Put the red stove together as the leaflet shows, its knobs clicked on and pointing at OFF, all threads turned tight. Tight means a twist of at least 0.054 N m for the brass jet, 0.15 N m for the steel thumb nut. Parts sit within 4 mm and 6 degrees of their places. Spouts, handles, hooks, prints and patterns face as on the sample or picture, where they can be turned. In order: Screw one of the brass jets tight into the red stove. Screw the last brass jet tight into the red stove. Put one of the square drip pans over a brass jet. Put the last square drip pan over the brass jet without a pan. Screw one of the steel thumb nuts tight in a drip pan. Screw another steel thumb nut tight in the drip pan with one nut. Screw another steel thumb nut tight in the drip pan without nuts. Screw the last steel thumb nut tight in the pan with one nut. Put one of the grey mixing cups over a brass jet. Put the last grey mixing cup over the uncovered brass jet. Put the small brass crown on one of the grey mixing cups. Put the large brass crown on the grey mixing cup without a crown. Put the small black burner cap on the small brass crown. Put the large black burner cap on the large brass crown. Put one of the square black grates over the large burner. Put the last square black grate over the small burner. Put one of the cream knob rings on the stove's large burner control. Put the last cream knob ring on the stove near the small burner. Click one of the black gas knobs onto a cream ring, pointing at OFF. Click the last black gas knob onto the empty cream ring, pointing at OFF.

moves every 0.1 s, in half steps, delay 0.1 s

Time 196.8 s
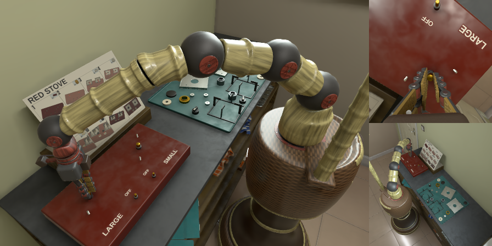C543 R415679360500600499511500401013e511571388

R504494502501590502500
R504494502501612502500
R504494502500616500500
R504494502500616500500
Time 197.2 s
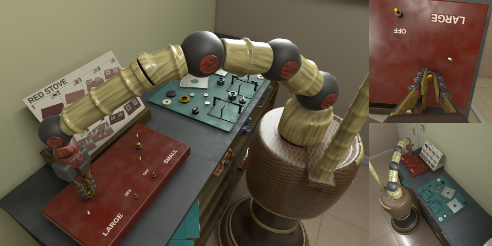C543 R415679360499600499449499414013e511570388

R504494502500616500500
R504494502500616500500
R504494502500616500500
R505494501500618500500
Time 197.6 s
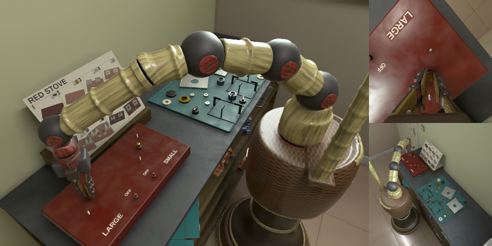C543 R415679361499600499402499481013e511570389

R505494501500618500500
R505494501500616500500
R505496501500616500500
R505496501500616500500
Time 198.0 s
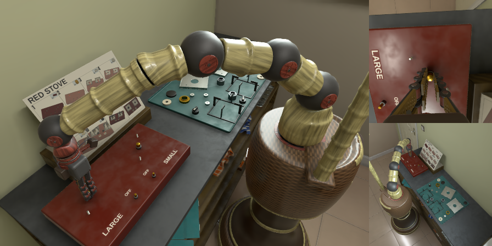C543 R415679361499600499421500561013e511570389

R505496501500616500500
R505494501500616500500
R504494500500618500500
R504494500500618500500
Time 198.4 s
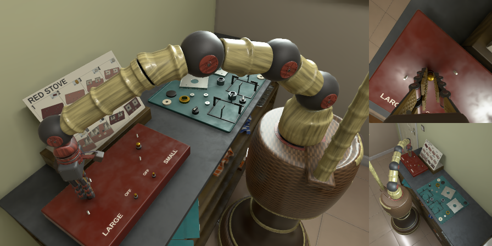C543 R415679361499600499494501600013e511570389

R504494500500616500500
R503494501500616500500
R503494501500616500500
R503494501500616500500
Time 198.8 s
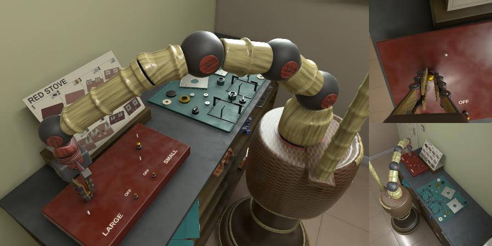C543 R415679361500600499571501570013e511571389

R503494501500618500500
R503494501500618500500
R503494501500616500500
R503496501500616500500
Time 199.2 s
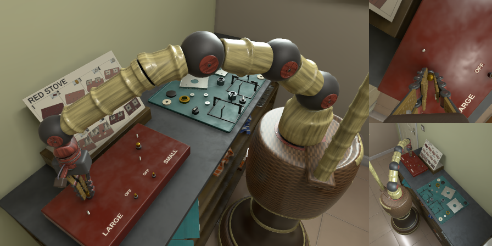C543 R415679361500600499600500493013e511571389

R503496501500616500500
R503494501500616500500
R504494502500610500500
R504494502500570500500
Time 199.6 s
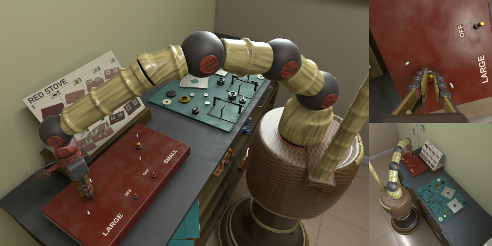C543 R415679360499600499561500421013e511571389

R504494502500526500500
hold
hold
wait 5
R504492502502500499515
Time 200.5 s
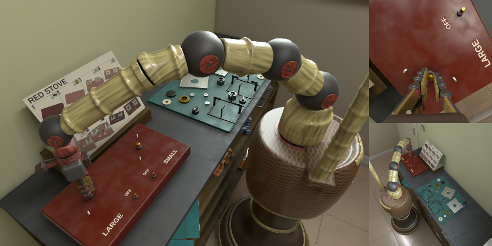C543 R415679360499600499544499410013e511570389

hold
hold
hold
hold
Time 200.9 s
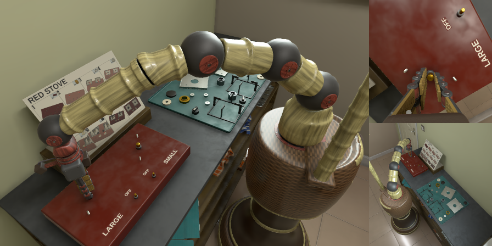C543 R415678361500600499543500410021e511570389

hold
R503498501500476500500
R503496501498430501500
R504496502498396501500
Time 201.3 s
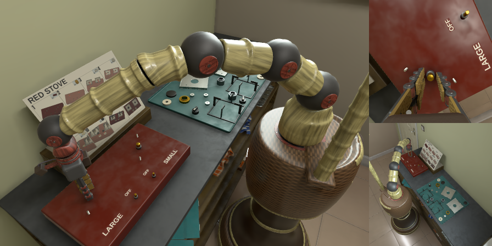C543 R415679361500600500555500416028e511571388

R504496502500386500500
R504496502500384500500
R503496501500384500500
R503496501500384500500
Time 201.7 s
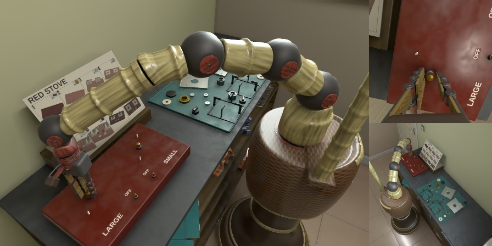C543 R415679361500600499599500484028e511571389

R504496502500382500500
R504494502498382501500
R504494502498384501500
R504496502500384500500
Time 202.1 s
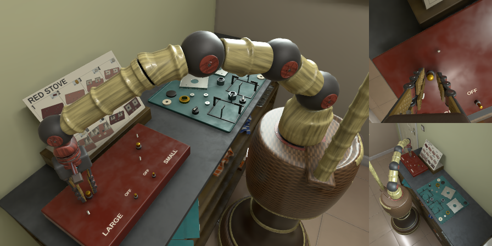C543 R415678361499600499577501564028e511570389

R504498502500384500500
R503498501500384500500
R503496501500384500500
R504494500500384500500
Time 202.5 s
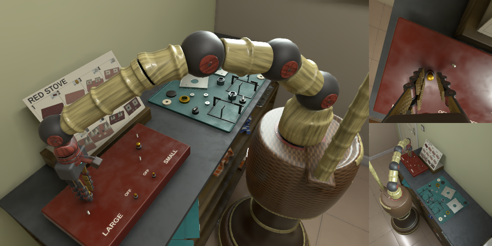C543 R415679361499600499503501600028e511571389

R504494502500382500500
R504496502500382500500
R504496502500384500500
R503496501500384500500
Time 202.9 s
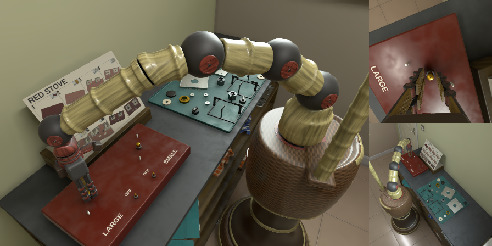C543 R415679361500600499427500568028e511571389

R503494501501384502500
R503496501498384501500
R503494501498384501500
R504496502500384500500
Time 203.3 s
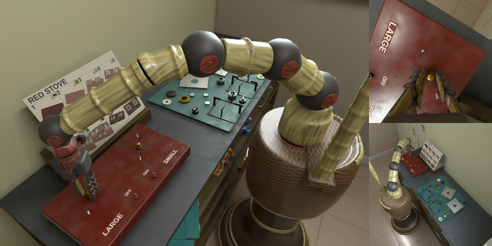C543 R415679361500600499400499490028e511571389

R504496502500382500500
R504496500500382500494
R503496501500384500500
R503496501500384500500
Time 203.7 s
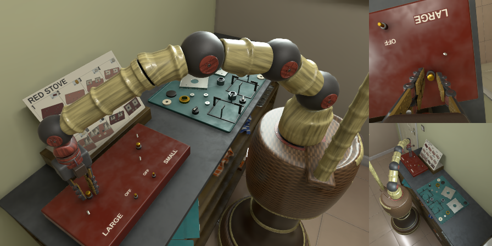C543 R415679361500600499442499419028e511571389

R504496502500384500500
R504494502498410501478
R504494502498454501500
hold
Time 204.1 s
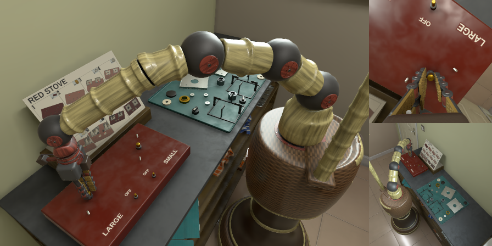C543 R415679361500600499509499400016e511571389

hold
hold
hold
hold
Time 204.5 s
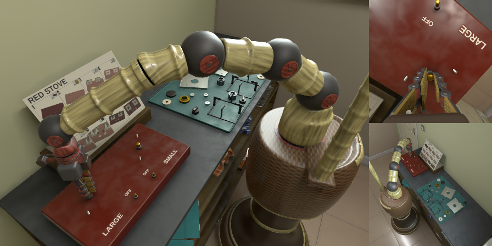C543 R415679360500600499511499401014e511570389

hold
R504496502503524501500
R504496502503568501500
R504496502500600500500
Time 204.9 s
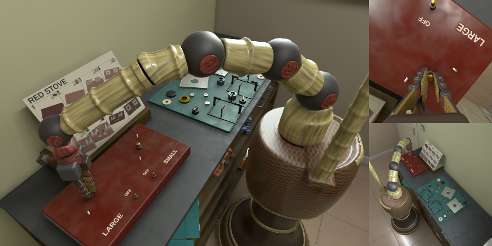C543 R415679360499600499499499400013e511570389

R505496504500610500500
R505496504502612499500
R505496504502614499500
R505496504500614500500
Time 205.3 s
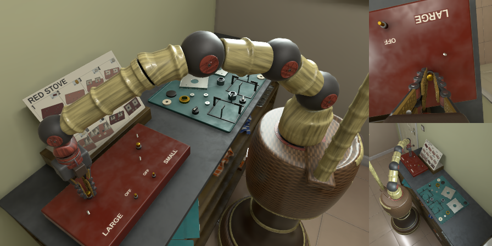C543 R415679360499600499428499431013e511570389

R505496504500612500500
R505496504502612499500
R505496504502612499500
R506496503500612500500
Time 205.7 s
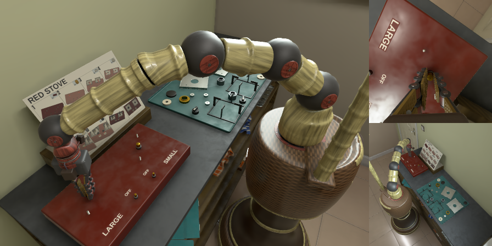C543 R415679361499600499400499505013e511570389

R506496503500612500500
R505496501499612498500
R505496501499612498500
R505496501500612500500
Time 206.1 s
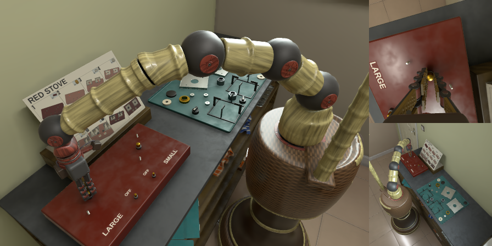C543 R415679361499600499435500576013e511570389

R505496501500614500500
R504496502500614500500
R504496502499614498500
R503496501498614501500
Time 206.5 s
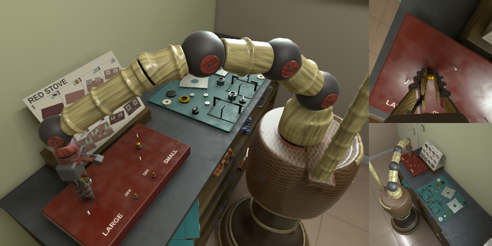C543 R415679361499600500510500599014e511570388

R504496502498614501500
R504496502500614500500
R504496502500614500500
R502496503501614502500
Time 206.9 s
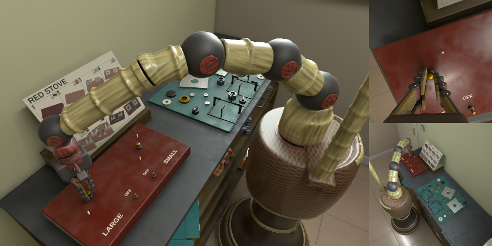C543 R415679361500600500580500560014e511571388

R504496502498612501500
R504496502500612500500
R504496502500614500500
R504496502501590502500
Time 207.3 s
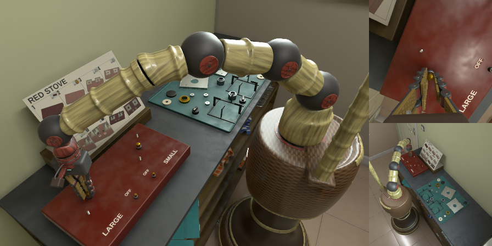C543 R415679361500600499599500484014e511571389

R504496502501546502500
R504496502500514500500
hold
hold
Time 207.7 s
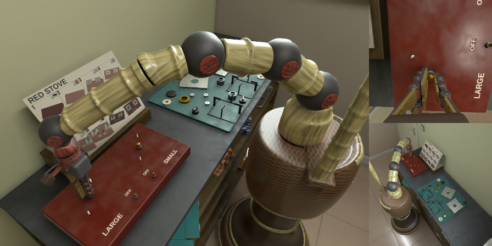C543 R415679361499600499589500455013e511571389

R504496502500522500500
R504496502500540500500
R504496502500532500500
hold
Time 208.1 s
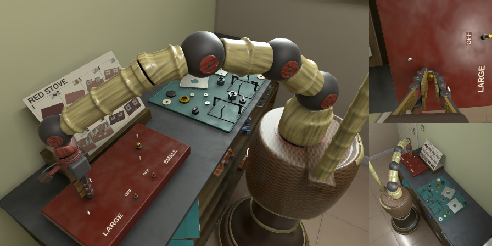C543 R415679360500600499580500441013e511571389

hold
R504496502501502502512
Re485510495
hold
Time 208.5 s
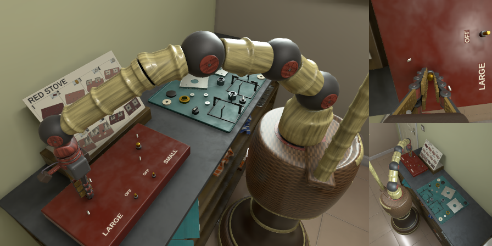C543 R415679360499600499579500439013e511570389

R504496502502502499500
hold
R503494501
hold
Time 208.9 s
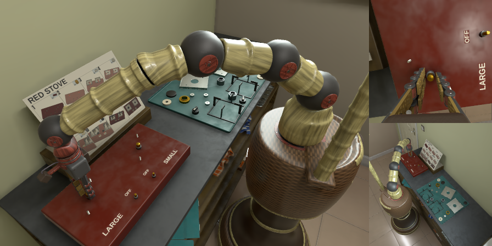C543 R415679361500600500578500438025e511570388

hold
hold
hold
R503498501
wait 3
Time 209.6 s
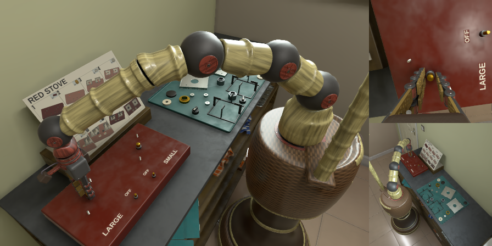C543 R415679361500600500578500438025e510571388

R503480501
R505464504498500501493
R513444513498498501500
R527436533500496500500
